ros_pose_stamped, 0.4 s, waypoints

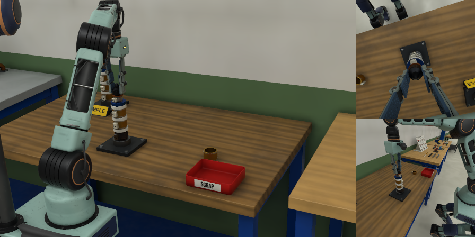R 548 162 240, 0 0 -100, 4 100 0, 33. Base. Camera -904 -822 818, 82 42 -38, 44 -90 -4
pose: {position: {x: 0.5485, y: 0.1617, z: 0.2396}, orientation: {x: -0.020, y: -1.000, z: 0.000, w: 0.000}}
gripper: {position: 0.0326}
base: {forward: 0.0000, left: 0.0000, turn_left: 0.000}

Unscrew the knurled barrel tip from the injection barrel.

pose: {position: {x: 0.5483, y: 0.1620, z: 0.2396}, orientation: {x: -0.249, y: -0.968, z: 0.000, w: 0.001}}
gripper: {position: 0.0439}
base: {forward: 0.0000, left: 0.0001, turn_left: 0.000}
